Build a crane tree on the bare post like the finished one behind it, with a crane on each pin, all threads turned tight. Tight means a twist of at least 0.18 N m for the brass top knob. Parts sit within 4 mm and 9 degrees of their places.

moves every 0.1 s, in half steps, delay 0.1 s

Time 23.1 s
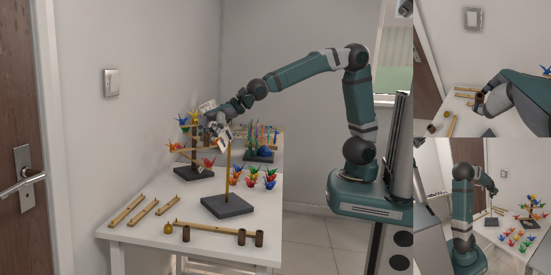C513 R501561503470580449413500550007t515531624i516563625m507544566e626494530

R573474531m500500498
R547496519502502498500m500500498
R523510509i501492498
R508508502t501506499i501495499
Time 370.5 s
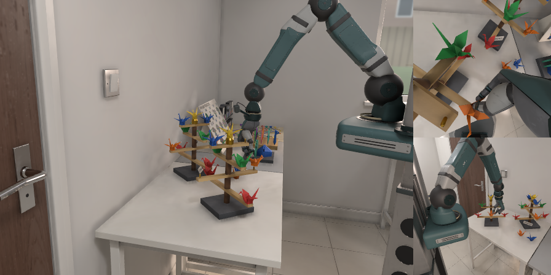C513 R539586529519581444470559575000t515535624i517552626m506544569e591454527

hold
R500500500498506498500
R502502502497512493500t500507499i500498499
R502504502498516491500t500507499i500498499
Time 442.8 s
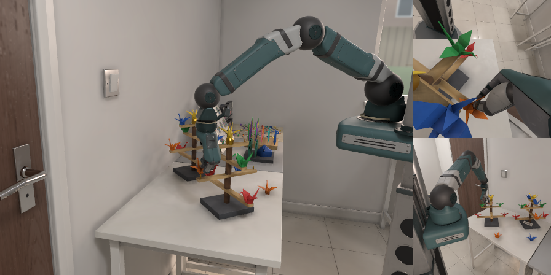C513 R497585490475580555533560427000t515537624i516554626m506544569e571479498

R500510500
R500510500
hold
R500502500
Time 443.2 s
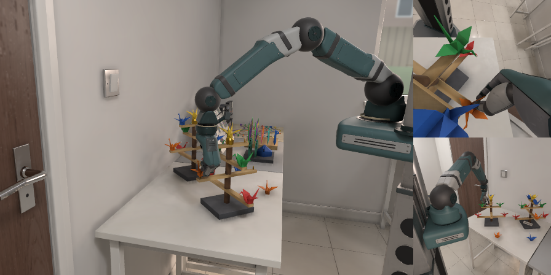C513 R497588490474580555532560427000t515537624i516554626m506544569e571480497

hold
hold
R499506504
R501508506500498500500
R501506504
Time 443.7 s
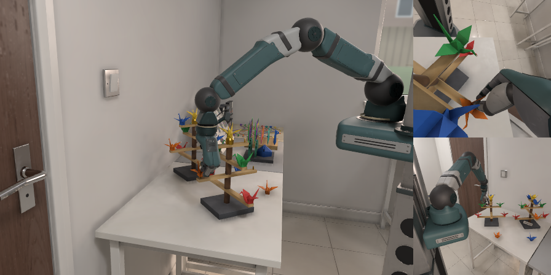C513 R497588490474580555532560427000t515537624i516554626m506544569e570480497

hold
R500502502
hold
Rt500502500
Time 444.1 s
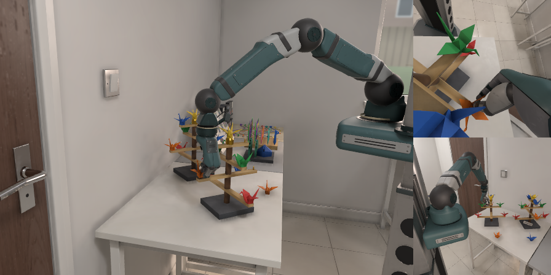C513 R497589490474580554533560427000t515537624i516554626m506544569e570481498

Rt500501500i500499500
R500500500t500499500i500501500
Rt500497500i500503500
Rt500495500i499505500
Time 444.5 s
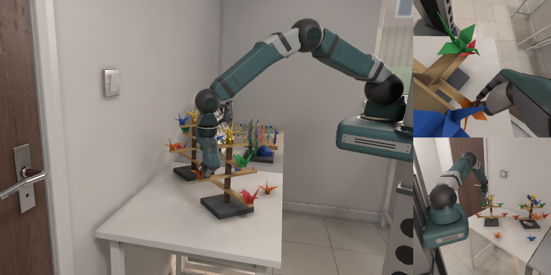C513 R497589490474580554533560427000t515536624i516555626m506544569e570481498

Rt500495500i499508499m500500502
Rt500499500i499505499
Rm500499503
Rt500501500m500500502
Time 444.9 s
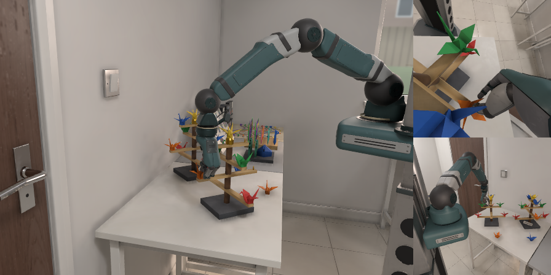C513 R497589490474580554533560427006t515531624i516561625m506544571e570481498

Rm500500502
R500496498
R504486491500498500500m500500501
R510474484500496500500m500500501
R521456478500494500500
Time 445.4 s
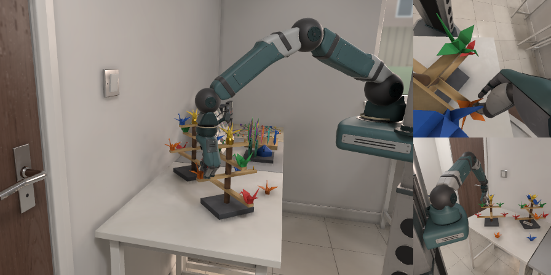C513 R497588489474580554533560427006t515532624i515562625m506543574e571480497

R534438475500494498500
R557424474500494498500
R578416475500494500500
R591416480500492500500
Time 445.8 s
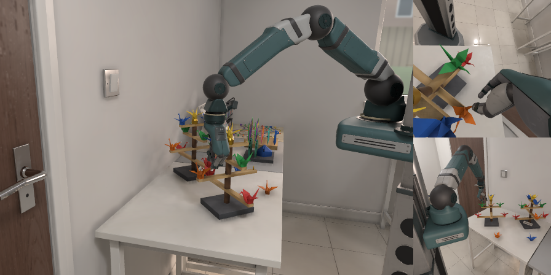C513 R505576484472580553536560429006t515532624i515562625m506543574e578469496

R598418483500492498500
R603422489500494498500
R606426495500494498500
R609438508
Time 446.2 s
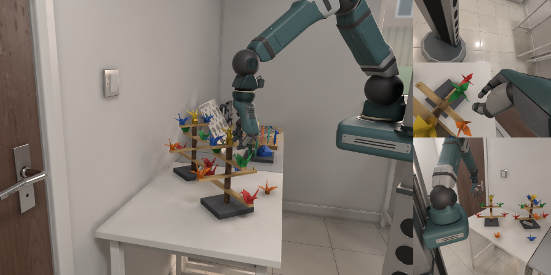C513 R524559480468580551540560431006t515532624i515562625m506543574e596451497

R610454523
R600490547500508498500
R583530568500514498500
R559564581501520496500
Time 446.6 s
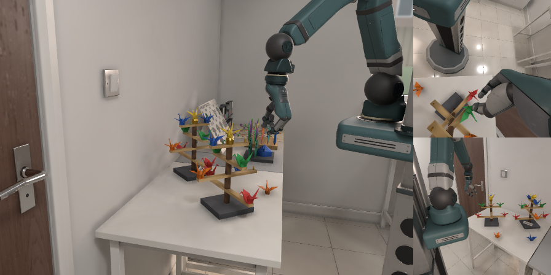C513 R546550485468580551540560431006t515532624i515562625m506543574e616440503

R539584581500524498500
R523594577500526498500
R518598576500526498500
R514602575500526500500
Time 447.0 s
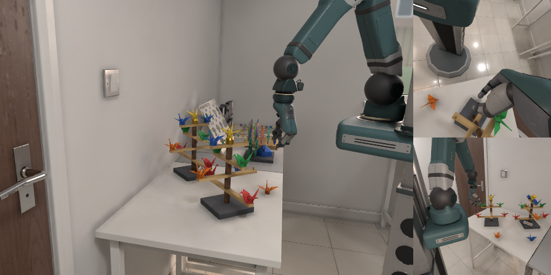C513 R556566502477580556529560426006t515532624i515562625m506543574e613440507

R512602573500526500500
R508604572500524500500
R505604569500524500500
R504598564500522500500
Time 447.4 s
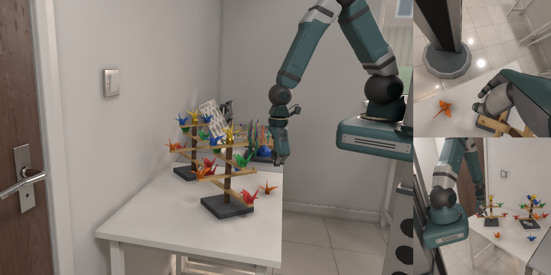C513 R559587518489580559515560422006t515532624i515562625m506543574e596449511

R504590556500520502500
R502574544500516502500
R502554529500510500500
R499528514500506500500
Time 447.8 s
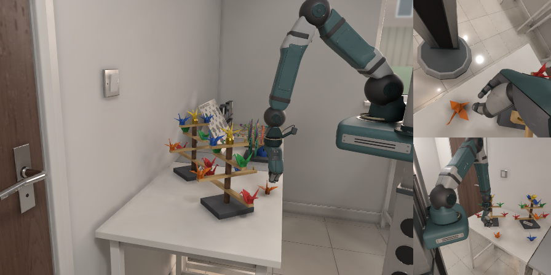C513 R560607530498580560503560420006t515532624i515562625m506543574e581462519

hold
R500500500
hold
R500502502
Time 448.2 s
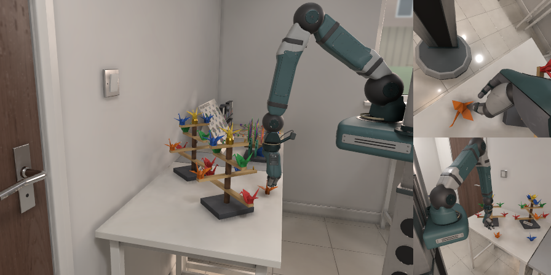C513 R560610531500580560501560420006t515532624i515562625m506543574e578465521

R499510504
R501518506500502500500
R500526508
R501532513500504500500
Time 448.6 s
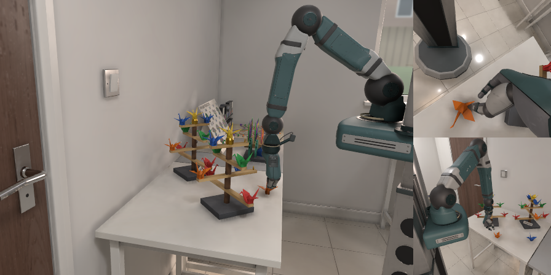C513 R560613532500580560501560420006t515532624i515562625m506543574e577467522

R500532516500506502500
R500530518500506502500
R502526517500506500500
R503520515500506500500
